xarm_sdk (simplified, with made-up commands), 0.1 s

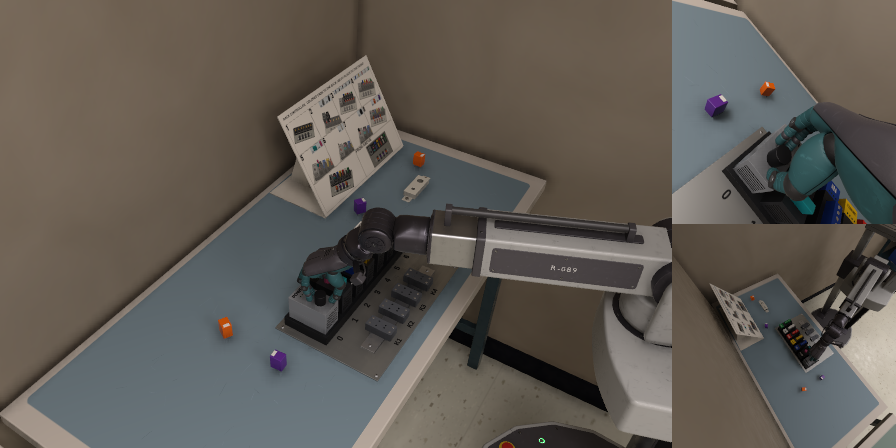R 701 33 112, -1 -1 -100, 100 -3 -1, 32, tips 15 24 122, 24 71 123, 6 71 122, -8 32 78, -18 32 70. Base. Camera 448 968 1142, 18 -74 -65, -97 -24 1
arm.set_servo_cartesian([701.1, 33.3, 111.6, -179.3, 0.6, 88.2])
arm.set_gripper_position(292)
arm.move_thumb(15.1, 24.1, 121.9)
arm.move_index(24.2, 71.1, 122.7)
arm.move_middle(6.1, 71.0, 122.3)
arm.move_ring(-8.3, 31.5, 77.6)
arm.move_little(-18.4, 31.7, 70.2)
base.move(0.0, 0.0, 0.0)

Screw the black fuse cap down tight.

arm.set_servo_cartesian([701.6, 31.1, 112.8, -179.7, 0.0, 113.2])
arm.set_gripper_position(294)
arm.move_thumb(15.2, 24.2, 121.9)
arm.move_middle(6.1, 70.9, 122.4)
arm.move_little(-17.9, 32.0, 70.5)
base.move(-0.1, 0.0, 0.0)
